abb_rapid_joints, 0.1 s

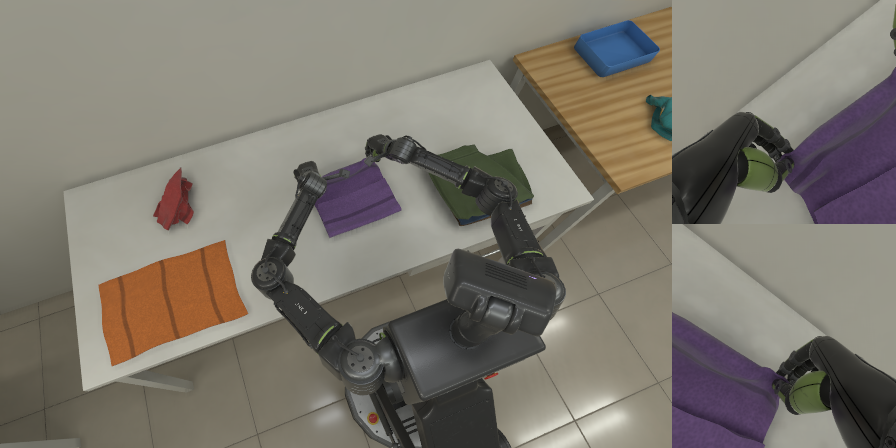R joints 74 20 -74 64 47 -58 46, 689 -93 877, 8 9 -99, 99 7 8, 0, tips 21 48 121, 21 64 127, 4 53 124, -13 51 122, -28 53 109. L joints 77 27 -81 71 49 -57 51, 673 126 876, 8 -7 -99, -100 4 -8, 0, tips 17 -45 121, 23 -60 127, 5 -55 125, -13 -49 121, -28 -51 109. Torso joints 376. Base. Camera -37 288 2066, 41 -13 -90, -35 -94 -2
T_ROB_R: MoveAbsJ [74.0,20.2,-73.8,64.0,47.1,-57.6,45.6], vmax, fine, tool0;
T_ROB_R: g_MoveTo 0.0;
T_ROB_R: Set_thumb [21.3,47.6,120.8];
T_ROB_R: Set_index [20.8,63.6,126.9];
T_ROB_R: Set_middle [3.6,53.2,123.5];
T_ROB_R: Set_ring [-12.6,50.9,121.5];
T_ROB_R: Set_little [-27.9,52.9,108.8];
T_ROB_L: MoveAbsJ [76.9,26.9,-80.6,71.2,49.5,-56.9,50.8], vmax, fine, tool0;
T_ROB_L: g_MoveTo 0.0;
T_ROB_L: Set_thumb [17.3,-45.4,121.3];
T_ROB_L: Set_index [22.6,-60.0,126.7];
T_ROB_L: Set_middle [4.6,-54.9,124.7];
T_ROB_L: Set_ring [-12.7,-49.5,121.4];
T_ROB_L: Set_little [-28.0,-51.4,109.3];
Set_torso [375.6];
Set_base [0.0,0.0,0.0];

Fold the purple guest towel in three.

T_ROB_R: MoveAbsJ [73.2,23.6,-73.9,72.3,43.2,-59.4,50.6], vmax, fine, tool0;
T_ROB_R: Set_thumb [21.6,76.5,102.7];
T_ROB_R: Set_index [19.6,33.3,113.7];
T_ROB_R: Set_middle [4.6,45.2,119.3];
T_ROB_R: Set_ring [-12.6,50.8,121.5];
T_ROB_R: Set_little [-27.7,53.6,108.8];
T_ROB_L: MoveAbsJ [76.3,30.2,-80.4,78.9,45.6,-58.4,55.5], vmax, fine, tool0;
T_ROB_L: Set_thumb [20.8,-76.7,102.0];
T_ROB_L: Set_index [19.2,-31.9,113.6];
T_ROB_L: Set_middle [5.0,-44.2,119.6];
T_ROB_L: Set_ring [-12.7,-49.4,121.4];
T_ROB_L: Set_little [-27.9,-51.3,109.3];
